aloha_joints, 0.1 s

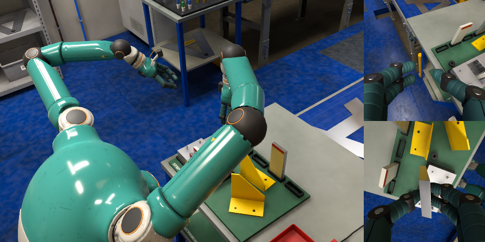R joints 137 37 -95 73 -55 89 38, 500 6 252, -2 0 -100, -92 -40 2, 7, tips 0 -12 145, 12 13 146, -12 13 146. L joints 100 118 -71 129 -74 44 -81, 466 316 250, 63 -34 -70, -48 -88 0, 25, tips 0 22 145, 12 -21 146, -12 -21 146. Torso joints 442. Base. Camera -90 -722 1038, 37 67 -64, 84 -54 -8
[1.751, 2.067, -1.238, 2.246, -1.291, 0.774, -1.419, 0.20, 0.000, 0.022, 0.145, 0.012, -0.021, 0.146, -0.012, -0.021, 0.146, 2.391, 0.643, -1.656, 1.274, -0.966, 1.560, 0.655, 0.06, 0.000, -0.012, 0.145, 0.012, 0.013, 0.146, -0.012, 0.013, 0.146, 0.442, 0.000, 0.000, 0.000]

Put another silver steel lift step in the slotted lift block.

[1.745, 2.062, -1.237, 2.245, -1.295, 0.777, -1.413, 0.20, 0.000, 0.022, 0.145, 0.012, -0.021, 0.147, -0.012, -0.021, 0.146, 2.421, 0.569, -1.683, 1.266, -0.915, 1.518, 0.938, 0.00, 0.000, 0.016, 0.129, 0.012, -0.010, 0.135, -0.012, -0.010, 0.135, 0.443, 0.000, 0.000, 0.000]
